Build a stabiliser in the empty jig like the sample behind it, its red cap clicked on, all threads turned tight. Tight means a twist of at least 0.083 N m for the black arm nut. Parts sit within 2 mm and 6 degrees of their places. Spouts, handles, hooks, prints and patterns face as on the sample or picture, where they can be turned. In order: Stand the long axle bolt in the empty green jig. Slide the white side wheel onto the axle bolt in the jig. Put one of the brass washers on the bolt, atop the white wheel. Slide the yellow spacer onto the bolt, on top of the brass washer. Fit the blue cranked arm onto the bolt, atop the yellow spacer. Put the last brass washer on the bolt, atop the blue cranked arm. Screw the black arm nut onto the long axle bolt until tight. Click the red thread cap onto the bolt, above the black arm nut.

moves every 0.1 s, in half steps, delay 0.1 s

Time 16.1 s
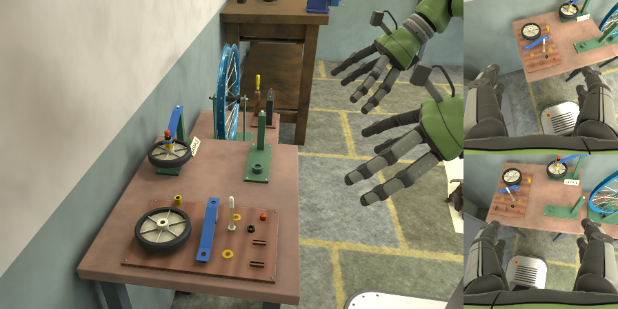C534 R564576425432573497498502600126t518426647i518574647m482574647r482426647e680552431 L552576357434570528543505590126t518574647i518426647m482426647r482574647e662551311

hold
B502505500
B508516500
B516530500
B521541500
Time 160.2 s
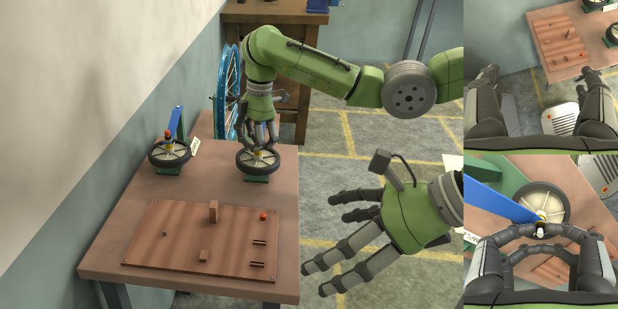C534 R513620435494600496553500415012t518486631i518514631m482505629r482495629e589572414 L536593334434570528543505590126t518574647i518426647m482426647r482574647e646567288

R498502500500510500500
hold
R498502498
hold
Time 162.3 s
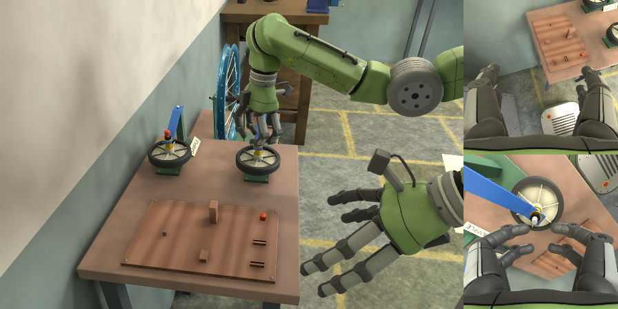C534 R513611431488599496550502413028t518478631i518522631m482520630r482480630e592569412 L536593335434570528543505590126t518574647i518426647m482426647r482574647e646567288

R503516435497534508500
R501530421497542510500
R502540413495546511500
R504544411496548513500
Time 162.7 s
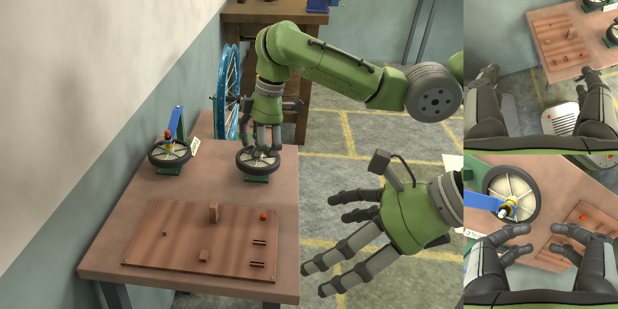C534 R513615417481598498525503403026t518479631i518521631m482521630r482480630e600572407 L536593334434570528543505590126t518574647i518426647m482426647r482574647e646567288

R504544411496548513500
R502542415496546513500
R503538431495538511500
R503536449497530508500
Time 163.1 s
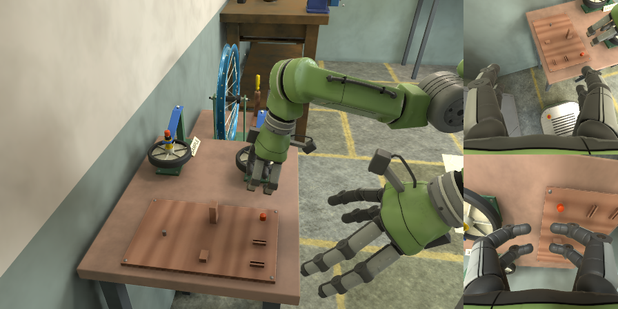C534 R513624398473596504491502400026t518479631i518521631m482521630r482480630e606575405 L536593334434570528543505590126t518574647i518426647m482426647r482574647e646567288

R502536469497518505500
R500534486498506502500
R499522496
R500510498
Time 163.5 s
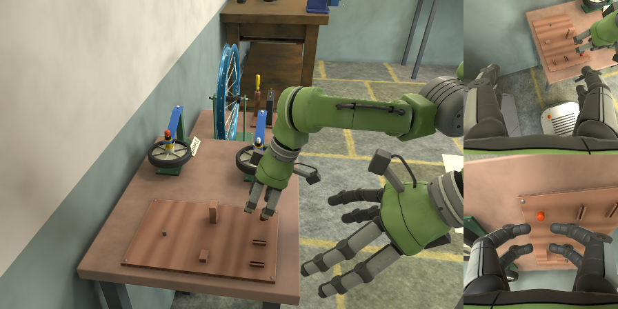C534 R514632393471595506480500402026t518479631i518521631m482521630r482480630e607577405 L536593334434570528543505590126t518574647i518426647m482426647r482574647e646567288

hold
hold
hold
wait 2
R498514500
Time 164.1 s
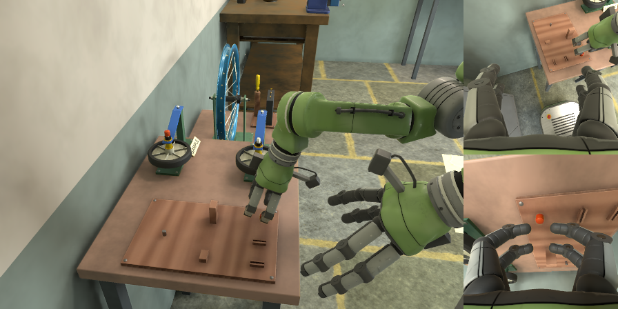C534 R513632393470595506480500402026t518479631i518521631m482521630r482480630e607577405 L536593334434570528543505590126t518574647i518426647m482426647r482574647e646567288

R496526503t500503500i500497500m500497500r500502500
R494530503t500505500i500495500m500495500r500505500
R494524503i500495500
R498514500t500504500i500495500m500495500r500505500
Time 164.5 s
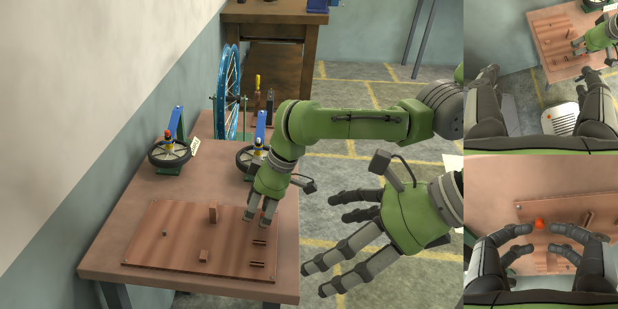C534 R512638393471595506480500402018t518483631i518518631m482517631r482483630e606578404 L536593334434570528543505590126t518574647i518426647m482426647r482574647e646567288

Rt500503500i500495500m500495500r500505500
Ri500495500m500495500r500505500
Rt500503500i500495500m500495500r500505500
Rt500499499i500499499m500499500r500501500
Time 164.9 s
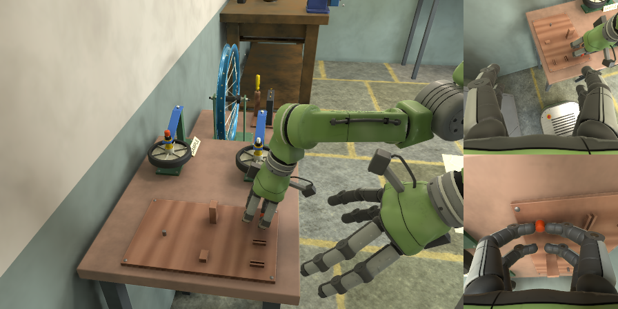C534 R512638393470595506480500402012t518486631i518513631m482512631r482488630e606579404 L536593334434570528543505590126t518574647i518426647m482426647r482574647e646567288

Rt500503497i500494496m500495497r500505497
Rt500507494i500488492m500490493r500510493
Rt500510494i500485491m500486491r500514491
Rr500510494
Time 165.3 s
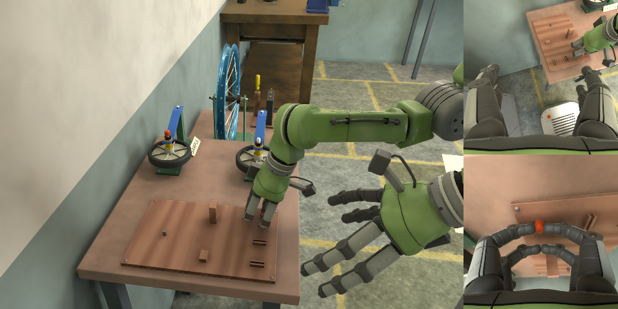C534 R512638393470595506480500402009t518486629i518512630m482506627r482494627e606579404 L536593334434570528543505590126t518574647i518426647m482426647r482574647e646567288

Rt500511495i500484492m500489495r500510495
R500498502t500513493i500481489m500486492r500513492
R501482504500502500500t500517489i500475482m500481486r500519486
R501464508t500518488i500474480m500481485r500520486
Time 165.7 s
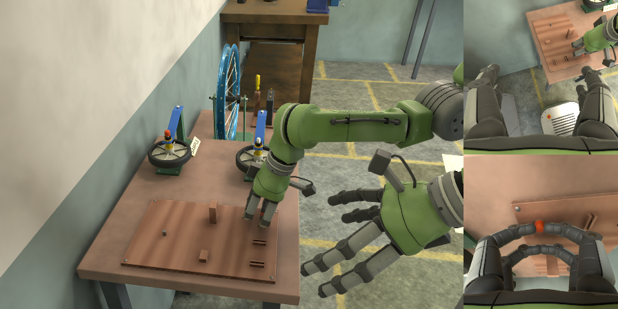C534 R512637393471595506480500402009t518487630i518512631m482505627r482494627e606578405 L536593334434570528543505590126t518574647i518426647m482426647r482574647e646567288

R501450522500504500500t501519487i500472479m500479484r500521485
R499444540500506500500
R500442563500508500500
R501444579500508500500
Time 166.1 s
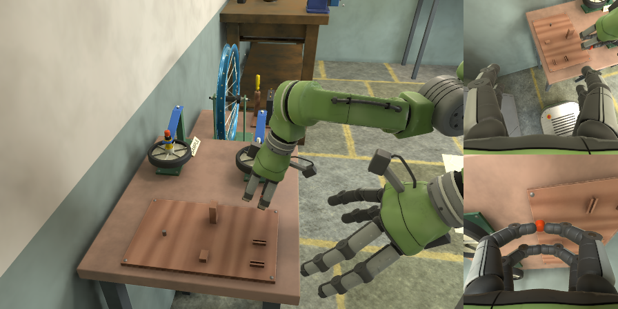C534 R512626401470595507476500403009t520487631i518512631m482505628r482495627e607576405 L536593334434570528543505590126t518574647i518426647m482426647r482574647e646567288

R500446589500510500500
R499444593500510500500
R499442593502510498500
R500444589502508498500e477488511
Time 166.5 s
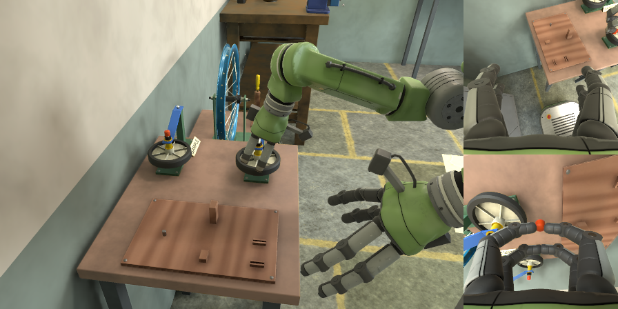C534 R512614420471595508469499405009t520487631i518512631m482505628r482495628e605572407 L536593334434570528543505590126t518574647i518426647m482426647r482574647e646567288

R501450583500508500500e478488513
R500456573500508500500e480488513
R500468557502506500500e480490513
R499484540502504500500
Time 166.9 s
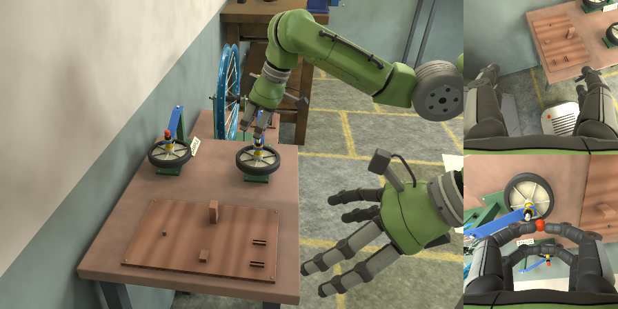C534 R512605436472595510465499406009t520487631i518512631m482505628r482495628e600570410 L536593334434570528543505590126t518574647i518426647m482426647r482574647e646567288

R501504524
R502518512
R501516506i501471478
R500508502
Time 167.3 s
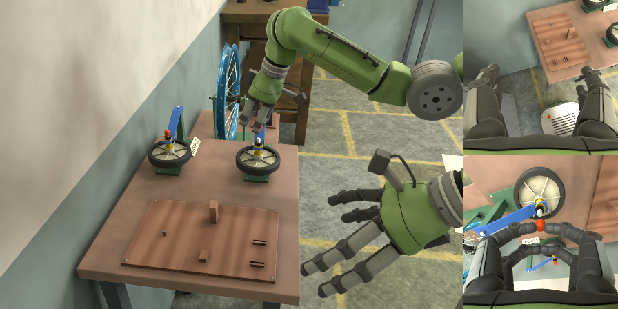C534 R512607439472595510464499407009t520487631i518512631m482505628r482495628e599571410 L536593334434570528543505590126t518574647i518426647m482426647r482574647e646567288

hold
Rt498519487i501471477
Ri501471477
Ri501471477
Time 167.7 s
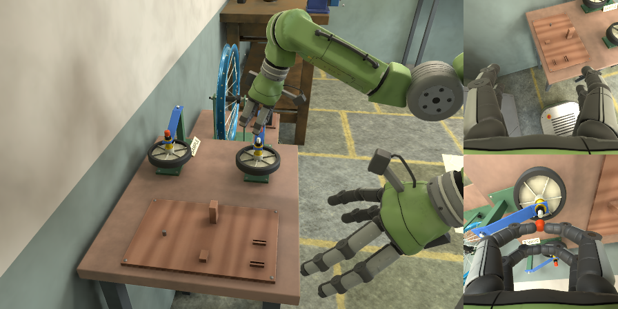C534 R512607440472595510464500407009t518487631i518512631m482505628r482495628e600571410 L536593334434570528543505590126t518574647i518426647m482426647r482574647e646567288

Rt501519487i501471478
Ri501472478
Ri501472478
Rt500519486i501471477
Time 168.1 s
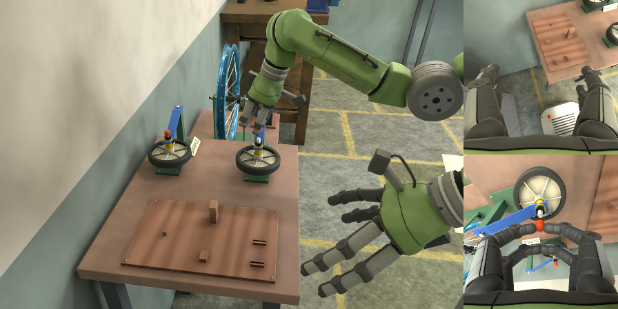C534 R512607439472595510464500407008t519487632i518512631m482505628r482495628e600571410 L536593334434570528543505590126t518574647i518426647m482426647r482574647e646567288

R500502500t499520485i501470475m500478482r500522483
R502512498i501470474m500477481r500523482
R502524498t500521484i501470474
R502526498t502521485i501470474
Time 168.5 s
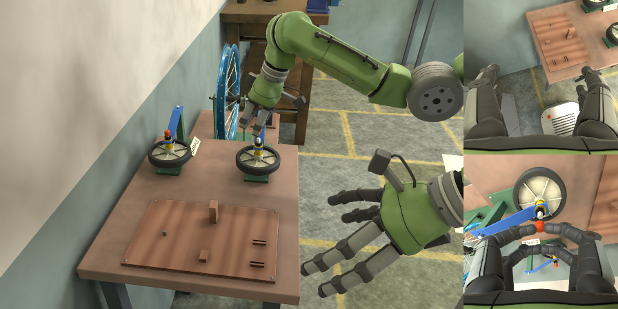C534 R512610439472595510464499407008t516487631i518512631m482505628r482495628e600572410 L536593334434570528543505590126t518574647i518426647m482426647r482574647e646567288

R502520500
R500516500
R500516500
R502516500
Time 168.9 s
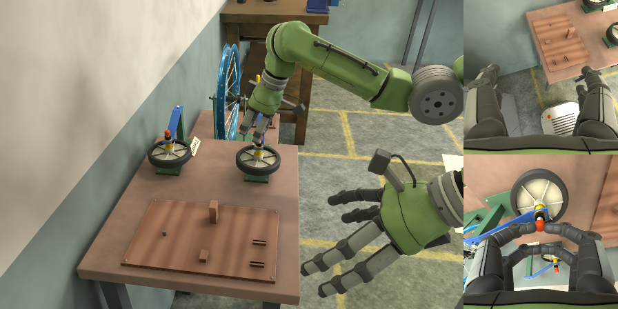C534 R512614439472595510464499407008t520487632i518512631m482505628r482495628e601573410 L536593334434570528543505590126t518574647i518426647m482426647r482574647e646567288

R502512500
R502514500
R502518500i501469474
R504522499i501469474
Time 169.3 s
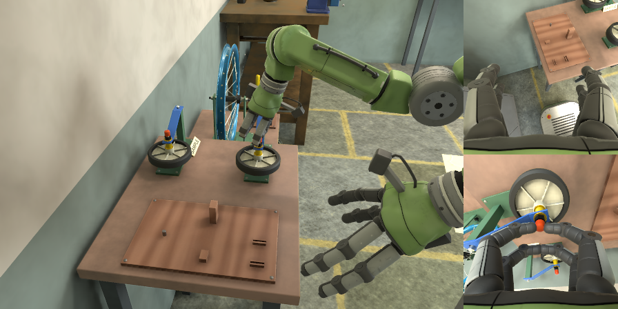C534 R512615439471595511464500407009t520487631i518512631m482505628r482495628e601574410 L536593334434570528543505590126t518574647i518426647m482426647r482574647e646567288

R504526499i501469474
Rt499521485i500469476
R504526499
hold
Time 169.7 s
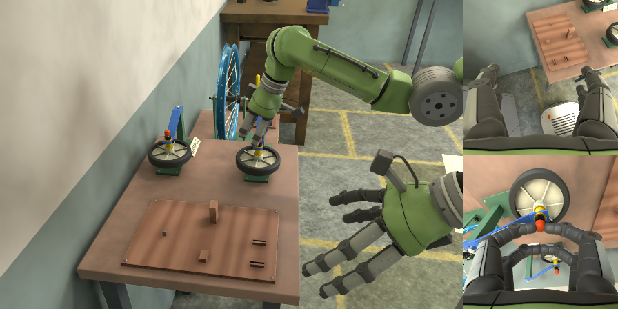C534 R512615439471595511464500407009t519487631i518512631m482505628r482495628e601574410 L536593334434570528543505590126t518574647i518426647m482426647r482574647e646567288

hold
R504514499
R504504499
R502498500
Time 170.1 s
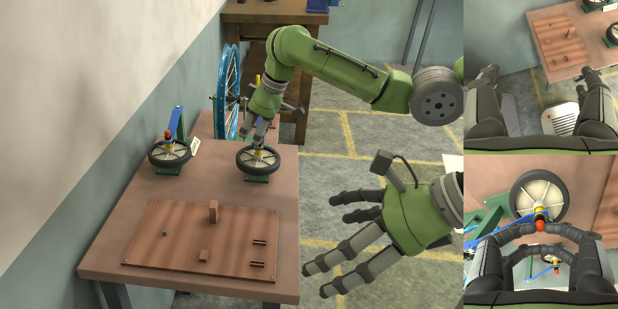C534 R512615439472595510464500407009t519488631i518512631m482505628r482495628e601573410 L536593334434570528543505590126t518574647i518426647m482426647r482574647e646567288

R500494500
hold
hold
hold
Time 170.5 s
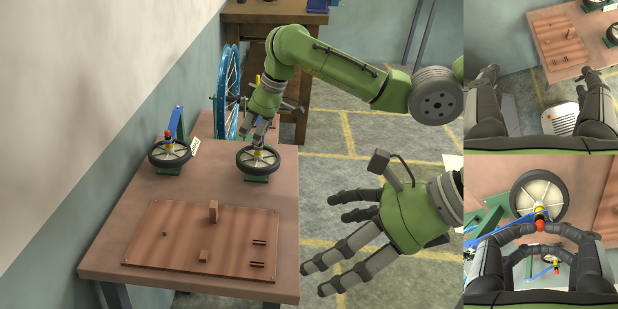C534 R512615439472595510464499407008t519488632i518512632m482505628r482495628e601573410 L536593335434570528543505590126t518574647i518426647m482426647r482574647e646567288

R502498500
Rt500516488i500475482m500481487r500518487
R502500500t500506496i500490495m500493496r500507496
Rt500499500i500500501m500500501r500501500
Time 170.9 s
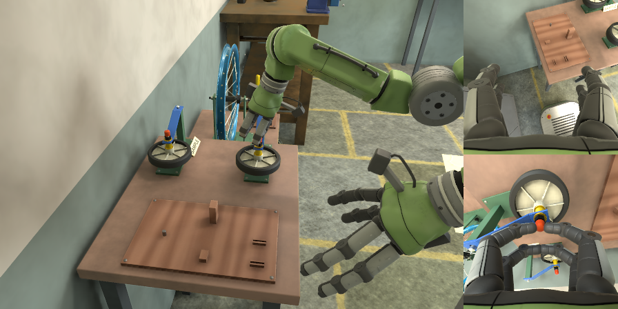C534 R512615439472595510464499407008t519488632i518512632m482505628r482495628e601573410 L536593335434570528543505590126t518574647i518426647m482426647r482574647e646567288

Ri500501500m500501500r500499500
Rt500498500i500502500m500502500r500498500
Rt500498499i500503499m500502499r500498499
Rt500495499i500505499m500506500r500494500
Rt499490500i500510499m500513501r500487501
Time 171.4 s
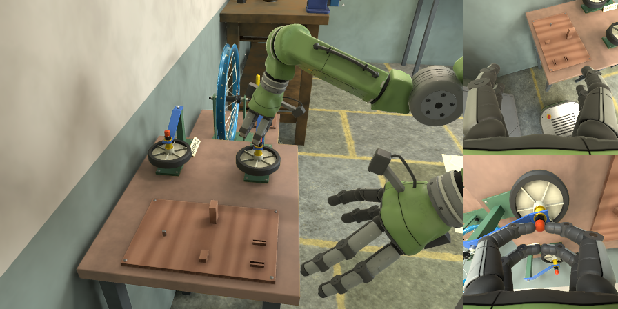C534 R512615439472595510464500407014t519485631i518515632m482508628r482492628e601573410 L536593334434570528543505590126t518574647i518426647m482426647r482574647e646567288

Rt499487501i500513499m500518502r500482502
Rm500515502r500484502
Rt500495500m500510501
hold
